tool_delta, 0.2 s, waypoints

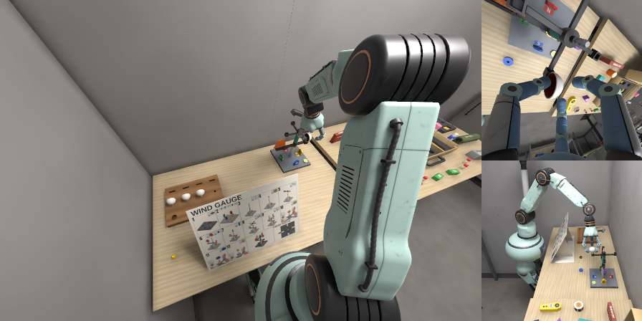R 335 519 567, 35 92 17, 90 -38 21, 40, tips 0 -28 147, 24 14 146, -24 14 146. Base. Camera 771, 0 78 62, 100 0 0

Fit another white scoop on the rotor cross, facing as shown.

R500499470500500500501t500500500i500500500m499501499 B500500500
